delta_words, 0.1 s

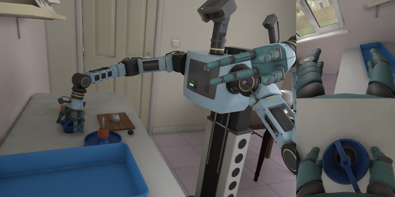R -340 468 937, -20 95 -26, -79 0 61, 112, tips 19 -69 130, 19 68 130, -19 67 130, -19 -67 131. L 177 71 418, -87 22 -43, -37 26 89, 112, tips 19 66 131, 19 -66 131, -19 -66 131, -19 66 131. Base. Camera 495, 2 31 95, 100 -7 0

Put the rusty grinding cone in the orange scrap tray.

R up 2t500502501i500499501m500499501r500501501 L right 0 B500500500
